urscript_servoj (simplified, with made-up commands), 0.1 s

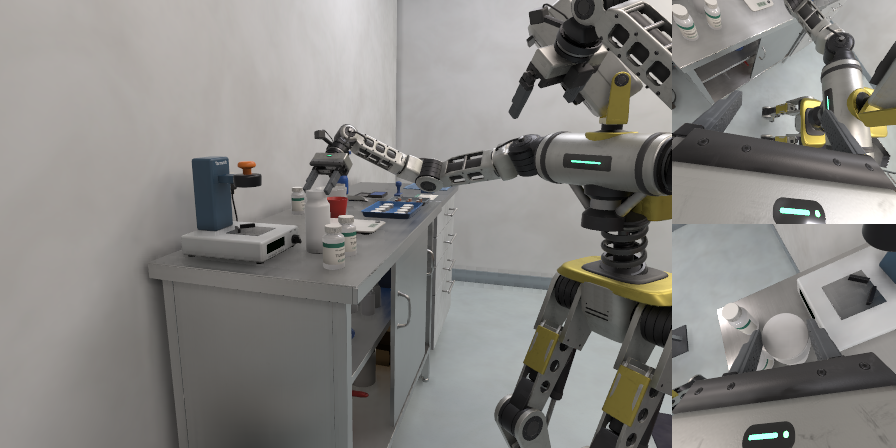R joints 55 61 -16 64 -91 83 -43, 558 -487 1080, 63 41 -66, 55 -84 0, 61. L joints 99 36 -47 99 -43 93 -7, 312 56 1289, -27 -70 -66, -96 15 23, 110. Torso joints 412. Camera 1023 721 1257, -39 -90 -21, -92 40 -2
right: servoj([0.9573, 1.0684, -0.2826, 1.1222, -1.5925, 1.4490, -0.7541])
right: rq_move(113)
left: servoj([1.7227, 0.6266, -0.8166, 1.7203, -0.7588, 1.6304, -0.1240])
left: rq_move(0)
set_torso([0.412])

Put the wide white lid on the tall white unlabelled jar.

right: servoj([0.9871, 1.0617, -0.3110, 1.1104, -1.6192, 1.4739, -0.7457])
right: rq_move(144)
